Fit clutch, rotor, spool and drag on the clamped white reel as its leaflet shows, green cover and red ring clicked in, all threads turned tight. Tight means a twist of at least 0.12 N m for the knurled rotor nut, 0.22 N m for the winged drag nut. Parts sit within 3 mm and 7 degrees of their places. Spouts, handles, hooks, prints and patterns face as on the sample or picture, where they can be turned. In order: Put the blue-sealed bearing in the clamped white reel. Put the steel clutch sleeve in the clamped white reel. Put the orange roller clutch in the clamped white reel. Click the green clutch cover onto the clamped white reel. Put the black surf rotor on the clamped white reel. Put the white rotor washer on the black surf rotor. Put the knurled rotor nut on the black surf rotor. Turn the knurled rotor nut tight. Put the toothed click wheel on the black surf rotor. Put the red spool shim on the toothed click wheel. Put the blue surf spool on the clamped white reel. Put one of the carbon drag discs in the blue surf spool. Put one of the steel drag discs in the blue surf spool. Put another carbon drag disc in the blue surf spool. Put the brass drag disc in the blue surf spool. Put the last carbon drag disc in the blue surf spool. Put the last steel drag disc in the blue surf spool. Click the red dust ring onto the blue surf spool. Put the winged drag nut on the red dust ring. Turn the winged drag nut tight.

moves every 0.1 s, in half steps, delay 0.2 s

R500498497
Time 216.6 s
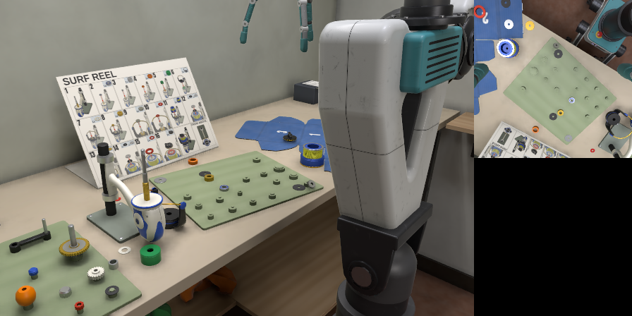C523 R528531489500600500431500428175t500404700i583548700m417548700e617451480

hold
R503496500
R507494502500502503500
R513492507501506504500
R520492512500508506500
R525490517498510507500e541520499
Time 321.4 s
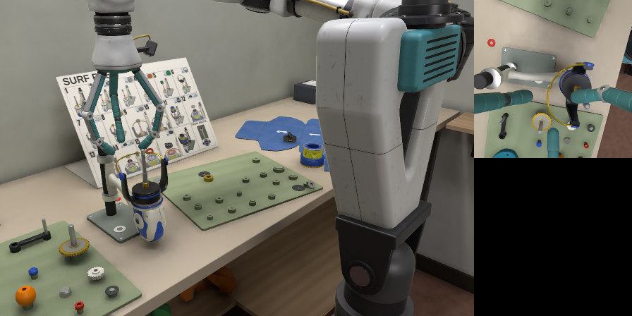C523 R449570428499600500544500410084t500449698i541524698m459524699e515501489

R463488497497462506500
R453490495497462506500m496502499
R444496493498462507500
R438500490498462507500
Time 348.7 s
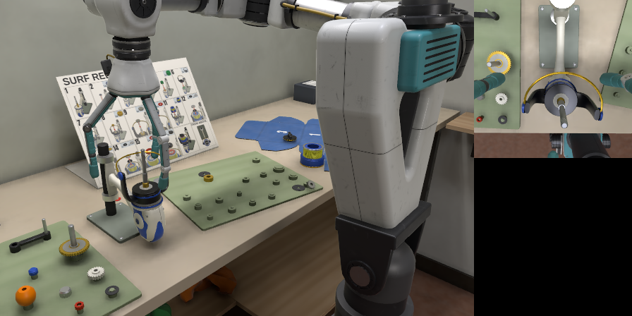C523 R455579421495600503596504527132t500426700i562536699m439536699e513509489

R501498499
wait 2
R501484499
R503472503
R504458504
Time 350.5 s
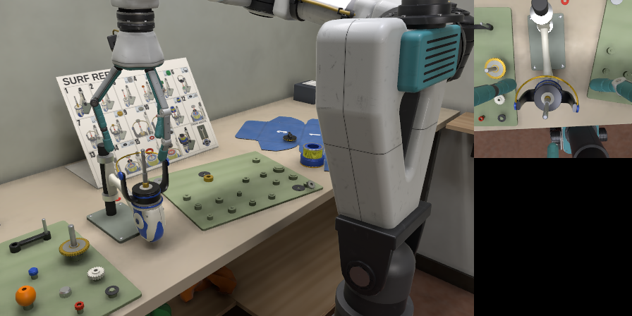C523 R458569429497600503598502521101t500443700i549529699m450528699e517504492

R545554612499510499500t500512500i490494500m510494500
R545560610500508497500t500512500i490494500m510494500e588538562
R546562608500508497500t500512500i490494500m510494500e591536557
R546562608t500512500i490494500m510494500e590534550
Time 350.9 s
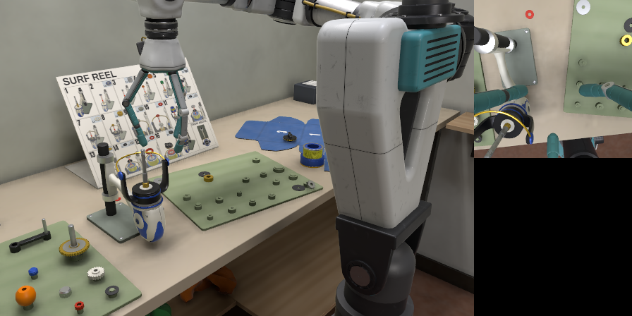C523 R466576449498600502599502514070t500459700i536521699m464521699e531509505

R545562610500506500500t500511500i490494500m510494500
R545562610500506500500t500506500i496497500m505498500
R543560611t500503500i496498500m504498500
R543560608500506497500t500504499i495497499m505497499
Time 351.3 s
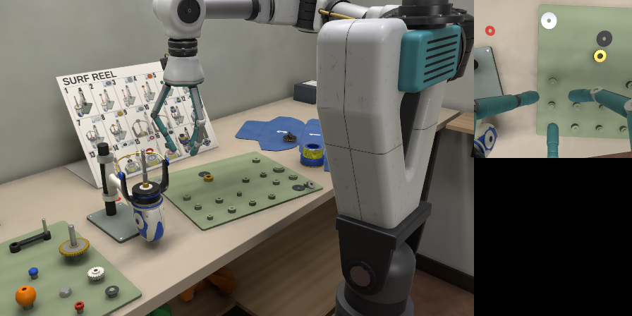C523 R473587468498600501599501510040t500475700i524514699m477513700e547515514

R541558603500506497500t500513496i485491495m515491495
R537556590500508497500t500502500i498499500m502499500
R524552560500510500500t500495502i504502502m496502502
R512548530500510500500t500492502
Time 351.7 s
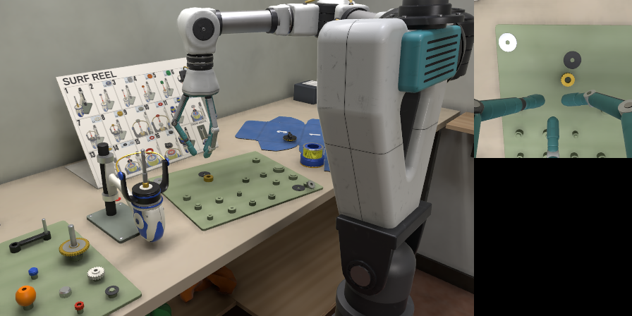C523 R481597486500600501600500507018t500484697i513507697m487507697e561521519

R504532507
R500516500500504500500
hold
R500498497
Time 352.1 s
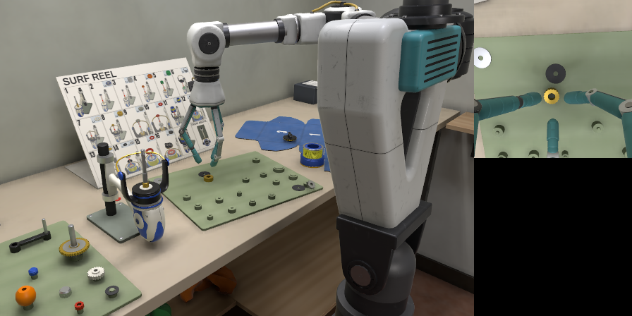C523 R483605492500600500600500502034t500476699i520511700m480511700e567525521

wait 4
R500496497
hold
hold
R500518494
R497538491
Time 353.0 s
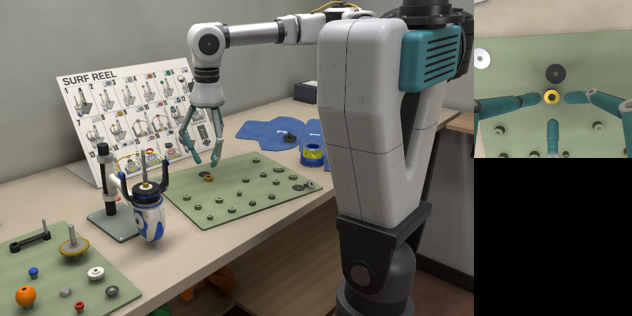C523 R483605492500600500600500501034t500476699i520511700m480511700e567526520

R497550491e492518497
R499548496
R500538497
R503528497
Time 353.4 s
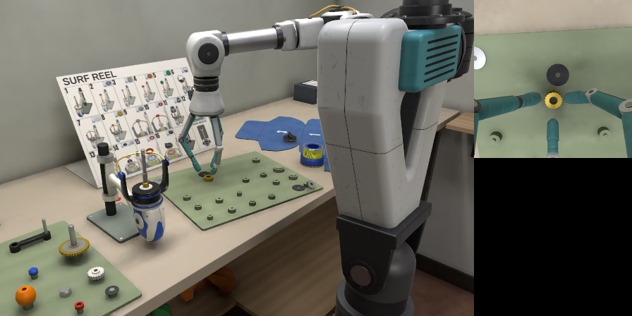C523 R483611491500600500600500502034t500476699i520511700m480511700e566528520

R500516497
hold
hold
hold
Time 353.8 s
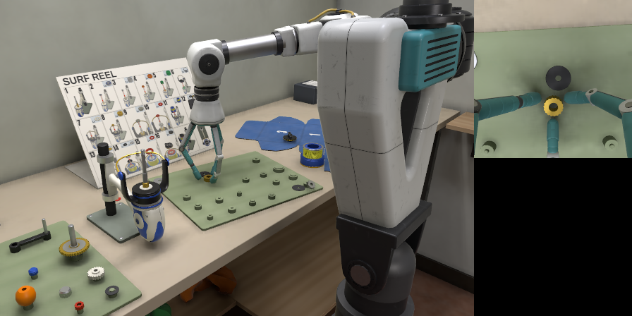C523 R483616491500600500600500501034t500476699i520511700m480511700e566530520

Rt500503500i497499500m503498500
Rt500505500i495498500m505497500
Rt500505500i495498500
Rt500505500i495497500m505497500
Rt500505500i495497500m505497500
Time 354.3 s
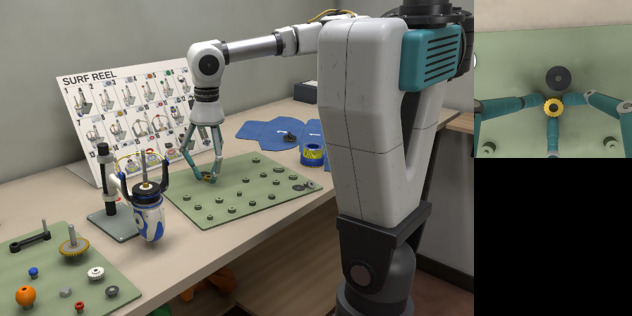C523 R483616491500600500600500501026t500480699i517510700m484509700e566530520

Rt500501500i498499499m502499499
Rt500504498i493496497m507496497
Rt500507497i490494496m510495496
hold
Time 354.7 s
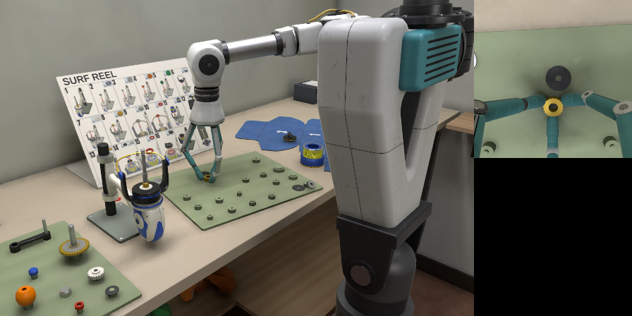C523 R483616491500600500600500501022t500483700i515509700m485508700e566530520

hold
R500486497t500505499
R500474497
R500456497
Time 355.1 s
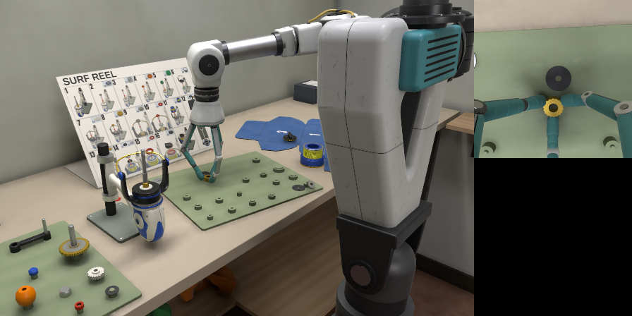C523 R483616491500600500600500501020t500484699i515509700m486508700e566530520

R499442493
R491428470500496500500
R481420443
R473418418501494499500
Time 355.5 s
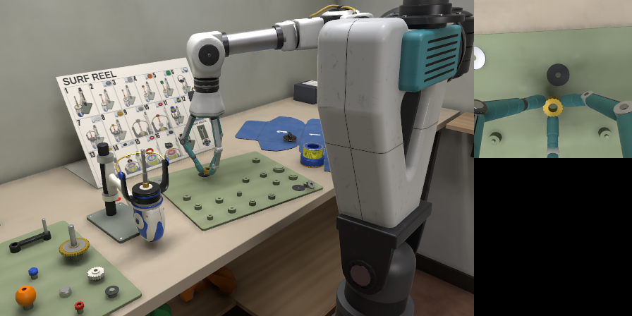C523 R483609491500600500600500501020t500483699i514508699m486508699e566528520

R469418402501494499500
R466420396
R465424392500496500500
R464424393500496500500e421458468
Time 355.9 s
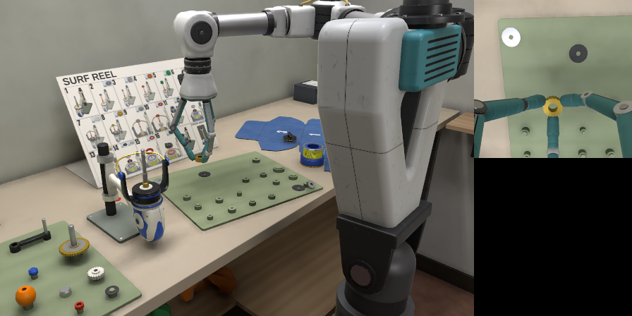C523 R478595478500600500600500505020t500483699i514508699m486508699e559522519

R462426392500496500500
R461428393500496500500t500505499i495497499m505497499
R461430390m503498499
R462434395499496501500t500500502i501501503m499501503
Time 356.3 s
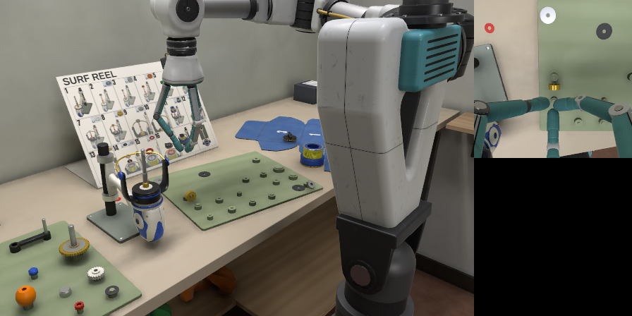C523 R472583460500600501600500507004t500489698i506503697m494503697e545515513

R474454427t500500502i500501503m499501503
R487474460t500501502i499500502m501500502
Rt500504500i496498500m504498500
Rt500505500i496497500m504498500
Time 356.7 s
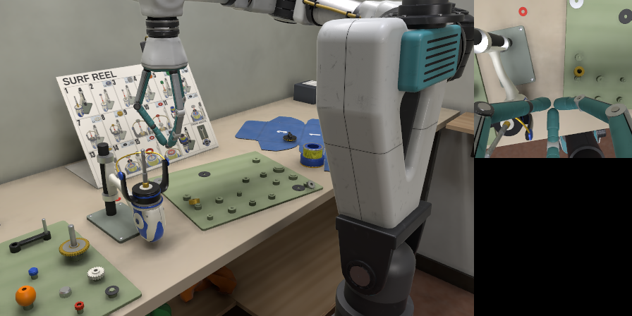C523 R466573445499600501600500509004t500490699i506504700m494504700e532509505

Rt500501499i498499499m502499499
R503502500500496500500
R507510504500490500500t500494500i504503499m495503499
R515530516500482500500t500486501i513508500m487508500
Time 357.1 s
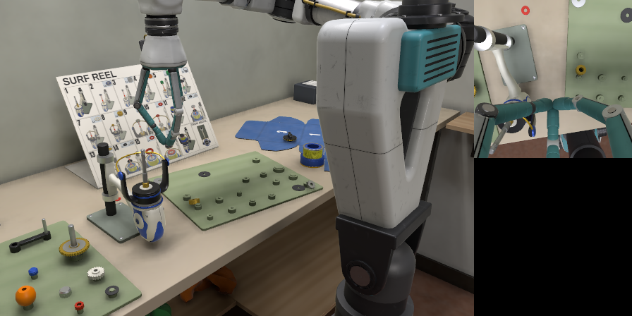C523 R466573445499600500600501509000t500493700i505503700m495503700e531508505

R524564530500474500500t500483500i516509500m484509500
R532592542501468499500i512507500m488507500
R539608552501466499500
R542610552500462500500
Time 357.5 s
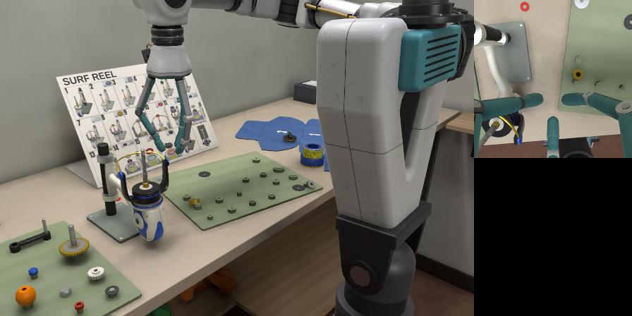C523 R469580448499600500598501520032t500477700i519511700m481511699e534511507

R540606550500460500500
R533596540500460500500
R521582524501464499500
R510560510501470499500
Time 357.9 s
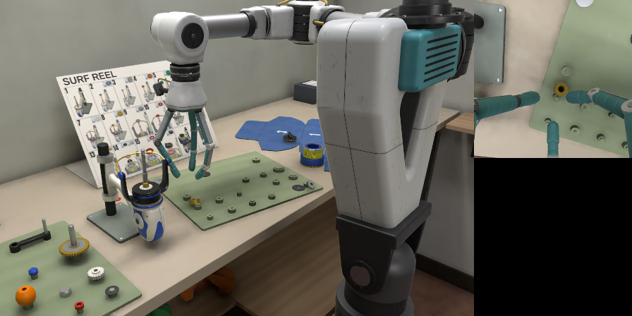C523 R475598457500600500591500541039t500474699i522513700m478513699e543522513

R501534501
hold
R500502497
hold
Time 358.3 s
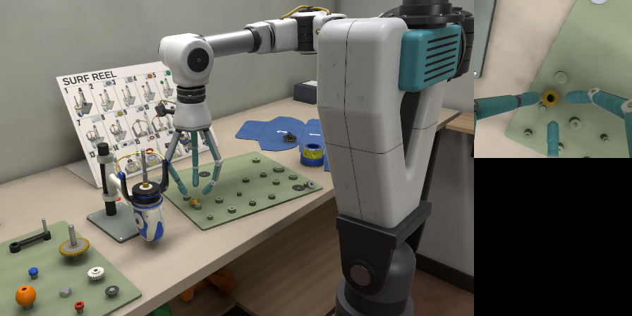C523 R477608460500600500584500555039t500474699i522513700m478513699e546528514

hold
R500514497
R501528496
R501536496
R500532497
